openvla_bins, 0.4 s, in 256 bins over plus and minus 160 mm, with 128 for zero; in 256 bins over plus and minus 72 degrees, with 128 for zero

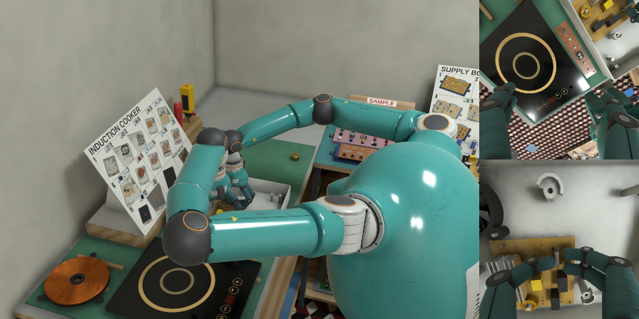R -13 147 1476, 4 85 53, 95 12 -27, 10, tips 0 -14 129, 12 13 131, -12 13 130. L -62 158 1169, 0 83 55, 85 -30 44, 126, tips 0 75 145, 12 -74 147, -12 -74 147. Base. Camera 976, 1 -83 -55

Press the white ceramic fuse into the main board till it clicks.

134 129 127 128 128 128 20 128 128 128 128 128 128 128 128 128 128 128 128 128 128 128 255 128 128 128 128 128 128 128 128 128 128 128 128
